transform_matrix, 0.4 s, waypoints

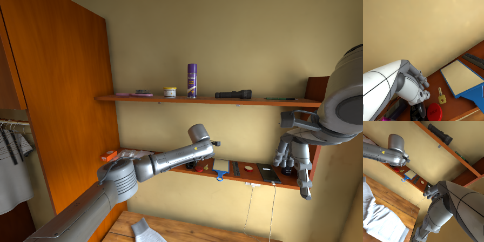R 521 -157 238, 0 0 -100, 100 0 0, 104, tips 9 -10 133, 25 112 135, 7 113 135, -11 113 131. L 887 91 63, 19 2 -98, -98 -5 -19, 8, tips 17 -38 134, 25 -63 136, 7 -63 136, -11 -43 72. Camera 149 21 459, 94 24 -25, 25 -97 0
right matrix: 0.002 1.000 -0.002 0.521 1.000 -0.002 0.002 -0.157 0.002 -0.002 -1.000 0.238; gripper: 0.104; thumb: 0.009 -0.010 0.133; index: 0.025 0.112 0.135; middle: 0.007 0.113 0.135; ring: -0.011 0.113 0.131
left matrix: 0.053 -0.980 0.191 0.887 -0.999 -0.050 0.016 0.091 -0.006 -0.191 -0.981 0.063; gripper: 0.008; thumb: 0.017 -0.038 0.134; index: 0.025 -0.063 0.136; middle: 0.007 -0.063 0.136; ring: -0.011 -0.043 0.072

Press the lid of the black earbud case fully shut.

right matrix: 0.002 1.000 -0.001 0.520 1.000 -0.002 0.001 -0.156 0.001 -0.001 -1.000 0.238
left matrix: 0.051 -0.980 0.191 0.881 -0.999 -0.050 0.014 0.124 -0.005 -0.191 -0.982 0.064; gripper: 0.009; ring: -0.011 -0.043 0.071
